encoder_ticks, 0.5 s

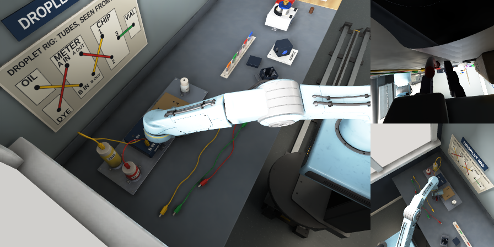R joints -44 69 -20 52 -49 121 -78, 568 281 865, -27 -65 -71, 93 -38 0, 22. Torso joints 495. Camera 351 620 1545, 32 -41 -85, -84 -54 -6
1552,2830,1822,2635,1494,3425,1160,22,495

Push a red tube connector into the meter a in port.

1552,2829,1822,2635,1493,3426,1159,0,495
